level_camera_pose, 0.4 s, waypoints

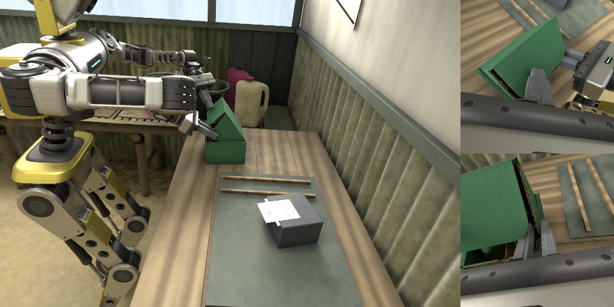R -33 462 885, 86 51 7, 8 1 -100, 13. L -53 402 986, 47 64 -61, -80 0 -60, 0. Base. Camera 581, 3 52 85, 100 -5 0
R492616471586551507508501400013 L487600496547564439420500440000 B500500500

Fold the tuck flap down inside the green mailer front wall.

R490615471586551507508500400014 L487601496547564439420500439000
